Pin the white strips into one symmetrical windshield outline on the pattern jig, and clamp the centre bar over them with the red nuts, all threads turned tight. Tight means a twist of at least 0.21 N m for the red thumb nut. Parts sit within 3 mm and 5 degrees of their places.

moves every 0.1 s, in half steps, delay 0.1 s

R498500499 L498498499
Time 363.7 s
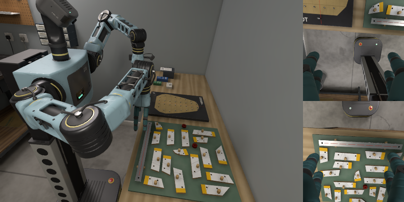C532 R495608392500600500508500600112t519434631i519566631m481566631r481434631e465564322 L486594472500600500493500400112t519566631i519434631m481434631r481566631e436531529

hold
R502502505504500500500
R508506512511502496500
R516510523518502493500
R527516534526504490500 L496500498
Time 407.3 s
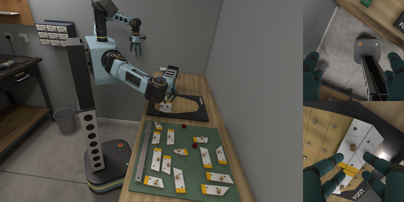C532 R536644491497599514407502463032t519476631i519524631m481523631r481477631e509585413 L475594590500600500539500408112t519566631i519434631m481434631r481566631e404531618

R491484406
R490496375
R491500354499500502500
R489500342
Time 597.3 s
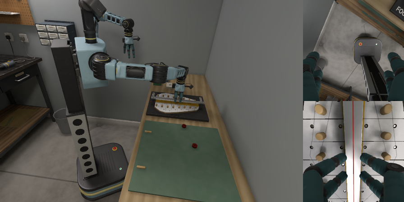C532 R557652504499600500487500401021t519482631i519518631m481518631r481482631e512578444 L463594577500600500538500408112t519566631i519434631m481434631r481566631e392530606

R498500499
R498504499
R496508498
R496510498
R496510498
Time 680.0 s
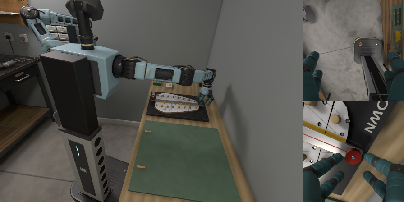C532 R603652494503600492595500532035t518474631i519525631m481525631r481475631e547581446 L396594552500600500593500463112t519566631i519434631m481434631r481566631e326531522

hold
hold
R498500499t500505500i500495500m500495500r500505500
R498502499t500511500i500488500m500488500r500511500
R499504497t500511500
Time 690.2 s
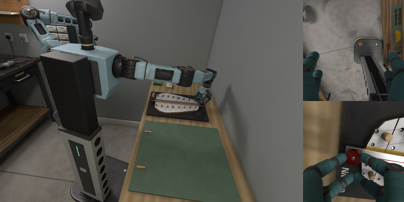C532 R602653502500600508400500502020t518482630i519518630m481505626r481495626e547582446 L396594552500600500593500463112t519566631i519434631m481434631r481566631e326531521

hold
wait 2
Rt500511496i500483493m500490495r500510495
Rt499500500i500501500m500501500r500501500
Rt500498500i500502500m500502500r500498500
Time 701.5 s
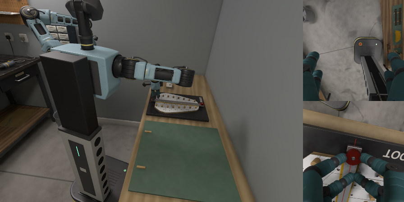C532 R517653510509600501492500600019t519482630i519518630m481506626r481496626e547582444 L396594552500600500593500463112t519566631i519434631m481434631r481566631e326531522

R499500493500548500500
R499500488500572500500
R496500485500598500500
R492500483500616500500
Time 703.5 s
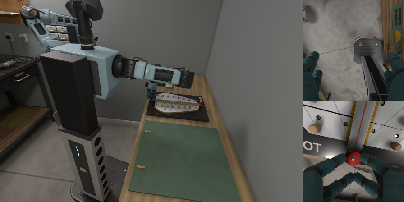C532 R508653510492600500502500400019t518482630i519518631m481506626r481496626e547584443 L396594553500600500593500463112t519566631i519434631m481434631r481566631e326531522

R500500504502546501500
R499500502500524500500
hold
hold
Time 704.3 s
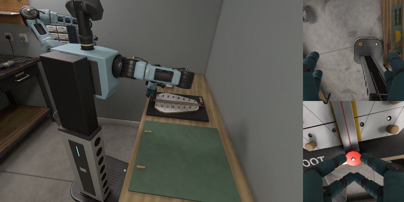C532 R508653512492600503466500406020t518482630i519518631m481506626r481496626e547584443 L396594552500600500593500463112t519566631i519434631m481434631r481566631e326531522

R501500503502528501500i499467481
Ri499466481
R498500499500506500500i498466481
Ri498466481
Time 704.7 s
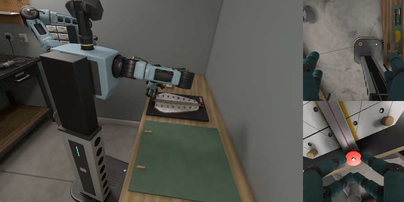C532 R509653512493600504449500414020t517482630i519518631m481506626r481496626e547584443 L396594552500600500593500463112t519566631i519434631m481434631r481566631e326531522

Ri498466481
Ri498466481
Rt501512496i499481493m500490495r500510495
R501498498t500501500i500501500m500501500r500501500
Rt500498500i500502500m500502500r500498500
R499498497t500496500i500504500m500504500r500496500
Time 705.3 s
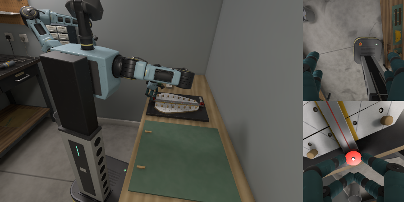C532 R509653512493600504448500414024t516480631i519521631m481508627r481494627e547584443 L396594553500600500593500463112t519566631i519434631m481434631r481566631e326531522

R499498497t501489500i500509500m500513502r500484502
Rt501476500i500523499m500527504r500471504
Rt502483500i500517500m500526504r500472504
Rm500520502r500479502
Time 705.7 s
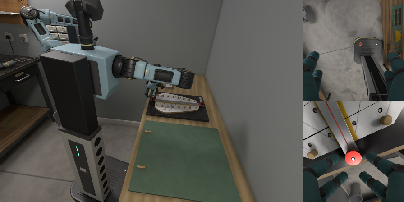C532 R509653512493600504448500415060t518461631i519537631m481528630r481472630e547584443 L396594552500600500593500463112t519566631i519434631m481434631r481566631e326531521

R498494499t501499500i500503500m500511501
R498486499
R499476497m500503500r500497500
R499466497m500502500
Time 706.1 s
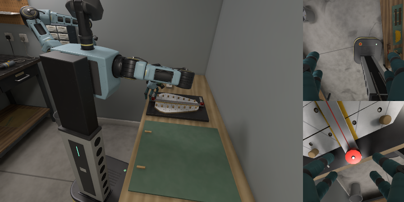C532 R509652512493600504447500415064t518460631i519540631m481538631r481462631e547584443 L396594553500600500593500463112t519566631i519434631m481434631r481566631e326531521

R499458497
R498454499500498500500
R501440498
R498420499500496500500e503474499
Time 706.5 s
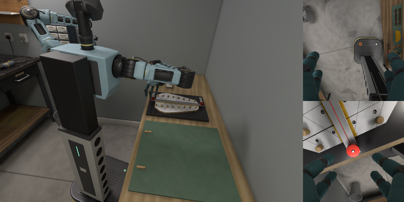C532 R509644512493600505448500415064t518460631i519540631m481540631r481460631e547581442 L396594552500600500593500463112t519566631i519434631m481434631r481566631e326531521

R499400497500494500500
R497390497500492500500
R499400497
R499420497
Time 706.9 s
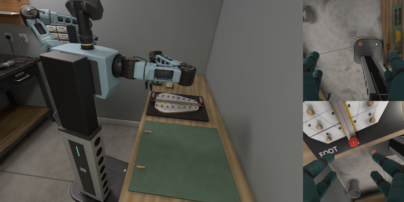C532 R509626512493600505451501413064t518460631i519540631m481540631r481460631e547577442 L396594552500600500593500463112t519566631i519434631m481434631r481566631e326530522

R498446499497496501500
hold
R498488499
R499496497500500500500
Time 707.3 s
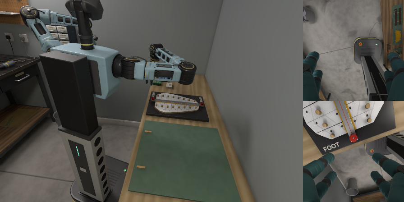C532 R509620512492600504452500412064t518460631i519540631m481540631r481460631e548576443 L396594553500600500593500463112t519566631i519434631m481434631r481566631e326530522

hold
hold
R514504498500504500500t500501500i500499500m500499500r500501500
R532510497500508500500t500505500i500493500m500493500r500507500
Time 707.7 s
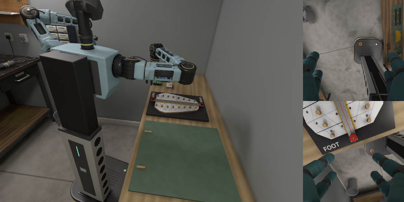C532 R509620512493600504452500412063t518460631i519540631m481540631r481460631e548576442 L396594552500600500593500463112t519566631i519434631m481434631r481566631e326530522

R561520492500514500500t500501500i500499500m500499500r500501500
R586526488500520500500
R614534485501528498500t500499500i500502500m500502500
R634538483501532498500
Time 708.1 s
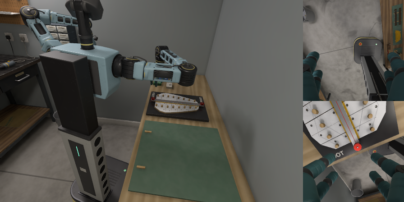C532 R522624511492600505443499418060t518462631i519538631m481538631r481462631e547575435 L396594552500600500593500463112t519566631i519434631m481434631r481566631e326531522

R647542485501536498500
R652544482501536498500
R652546482499536497500
R653544481499536497500
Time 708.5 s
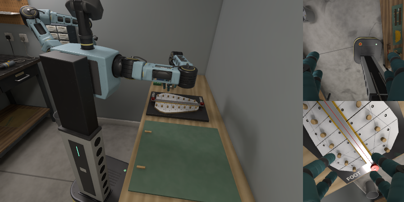C532 R544630509493600506429499430060t518462631i519538631m481538631r481462631e546574430 L396594552500600500593500463112t519566631i519434631m481434631r481566631e326531522

R655544481502538496500
R655544481502538496500
R654540483502538496500
R650536482500536496500
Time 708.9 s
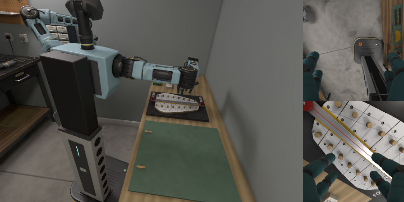C532 R571638506494600507416499446060t518462631i519538631m481538631r481462631e546576430 L396594552500600500593500463112t519566631i519434631m481434631r481566631e326531522

R636526484500534496500
R618520485500528496500
R590524490500522496500e504510554
R563530491500516496500e503510547
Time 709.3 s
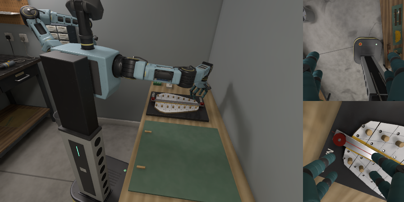C532 R595644503496600508407498464060t518462631i519538631m481538631r481462631e547580442 L396594552500600500593500463112t519566631i519434631m481434631r481566631e326531522

R537526497
R516518498
R502512501501502498500
hold
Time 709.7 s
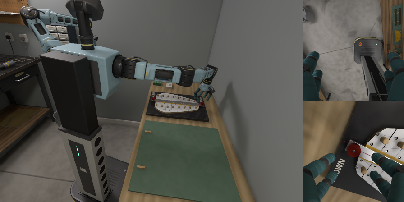C532 R600648503497600508405500468060t518462631i519538631m481538631r481462631e547581446 L396594552500600500593500463112t519566631i519434631m481434631r481566631e326531521

hold
R498500499
hold
hold
hold
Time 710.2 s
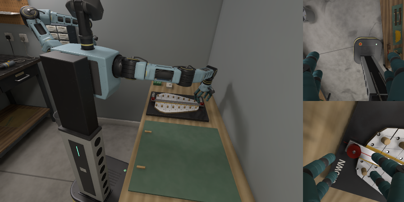C532 R600649503497600508405500469060t518462631i519538631m481538631r481462631e547581446 L396594552500600500593500463112t519566631i519434631m481434631r481566631e326531521

hold
hold
R496496500
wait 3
R497508497500498500500t500506500i500494500m500494500r500506500
R497518492t500512500i500488500m500488500r500512500
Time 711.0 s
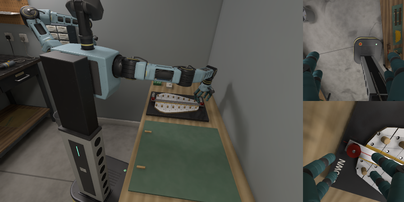C532 R600649503497600508405500469060t518462631i519538631m481538631r481462631e547581446 L396594552500600500593500463112t519566631i519434631m481434631r481566631e326531521

R497524492t500512500i500488500m500488500r500512500
R496522494t500512500i500488500m500488500r500512500
R497514497t500512500i500488500m500488500r500512500
R496508498t500512500i500488500m500488500r500512500
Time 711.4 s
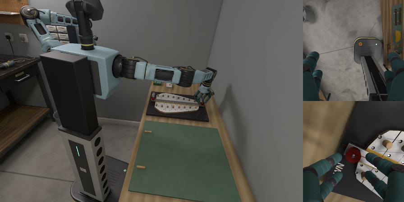C532 R600653502497600508405500468033t518476631i519525631m481525631r481475631e547582446 L396594552500600500593500463112t519566631i519434631m481434631r481566631e326531521

Rt500502500i500489500m500489500r500511500
Rt500505498i500492497m500493497r500507498
Rt500514493i500479490m500483491r500516492
Rt500524488i500469482m500474483r500525484
